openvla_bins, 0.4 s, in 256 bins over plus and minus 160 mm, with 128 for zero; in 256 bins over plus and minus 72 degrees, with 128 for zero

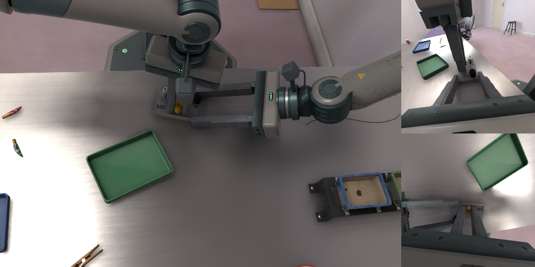R -44 -59 737, -14 43 89, -97 -26 -2, 18. L 0 -56 762, -94 2 33, 14 -88 45, 60. Camera 672, 14 -43 -89

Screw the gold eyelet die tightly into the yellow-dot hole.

128 128 128 116 165 204 0 128 128 128 128 128 128 99
